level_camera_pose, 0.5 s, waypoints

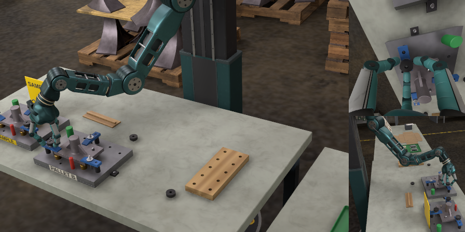R -516 994 1519, 0 100 0, 97 0 25, 36, tips 0 -26 152, 22 13 152, -23 13 153. Base. Camera 1080, -4 52 85, 100 8 0
R371748630500600500597500525036t500500500i500500500m500500500 B500500500

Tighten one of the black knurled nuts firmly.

R371748630500600500599500511027t500502500i494497500m504498500
